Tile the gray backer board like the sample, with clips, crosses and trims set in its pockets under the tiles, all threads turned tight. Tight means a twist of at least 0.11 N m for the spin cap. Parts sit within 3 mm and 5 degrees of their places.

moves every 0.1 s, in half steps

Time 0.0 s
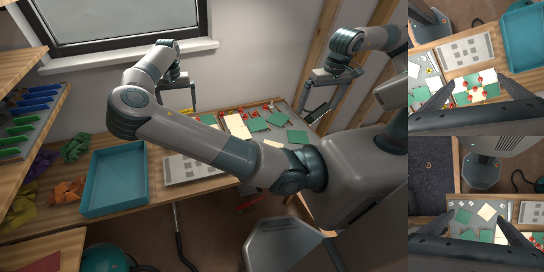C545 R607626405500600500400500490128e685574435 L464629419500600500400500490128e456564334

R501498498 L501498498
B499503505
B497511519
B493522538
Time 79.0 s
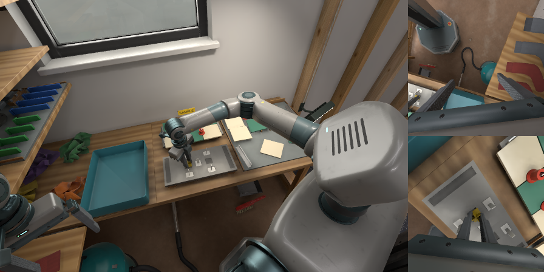C545 R468694395506599509553489584022e542626421 L407629284500600500424500435128e436562204

R498500492
R498498492499500502500
R499500494493500506500
R501502498488500509500
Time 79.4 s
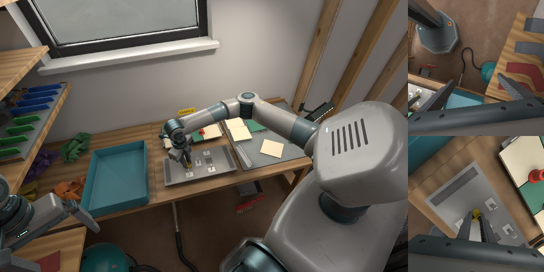C545 R467694394506599509553489584022e542626421 L407629284500600500424500435128e436562204

R502502500484500510500
R502502501486500509500
R502502501489500507500
R504502501
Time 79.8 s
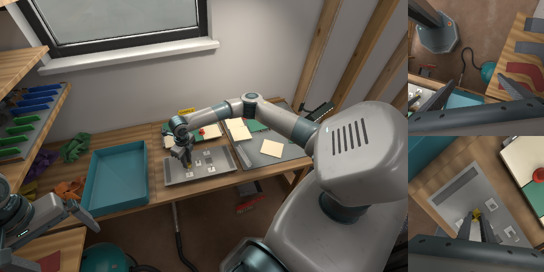C545 R467695394501600501553499585022e547629424 L408629284500600500424500435128e436562204

R504502501
hold
hold
R502500501500500500510
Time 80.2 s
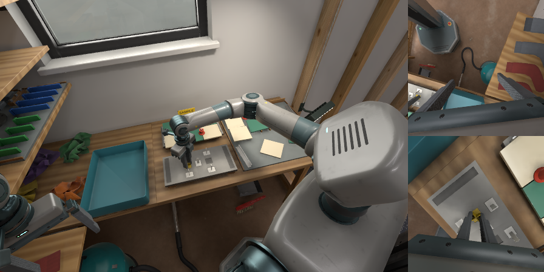C545 R468695394500600500553500585022e547629424 L407629284500600500424500435128e436562203

hold
hold
hold
R504482499
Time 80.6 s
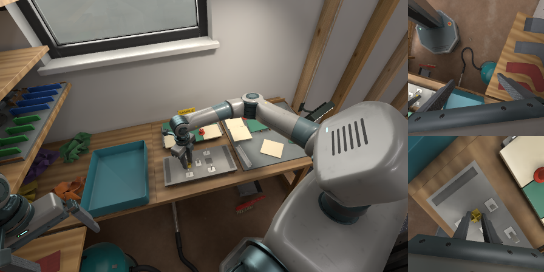C545 R468695394500600500553500585032e547629424 L407629284500600500424500435128e436562204

R504454499
R504418501
R505386505500498500500
R515382521500488500500
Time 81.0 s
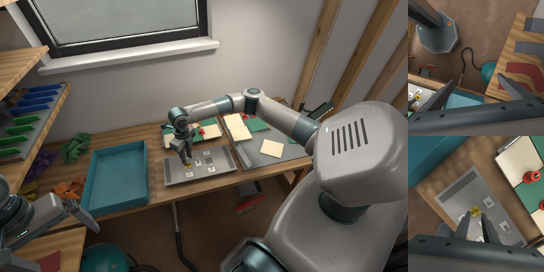C545 R468683395500600500553500585032e547624425 L407629284500600500424500435128e436562204

R531404544500474500500
R545440570500460500500
R555472584500454500500
R558490589500450500500
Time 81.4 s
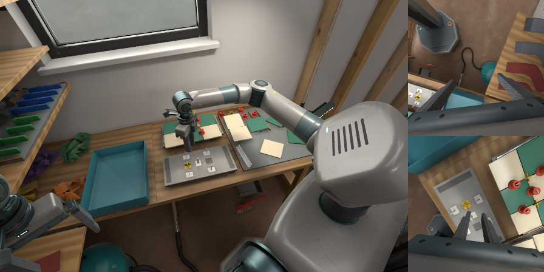C545 R474673405500600500534500594032e554617429 L408629284500600500424500435128e436562204

R558500591500450500500
R558504591500450500500
R558504591502450500500
R558504591502448500500
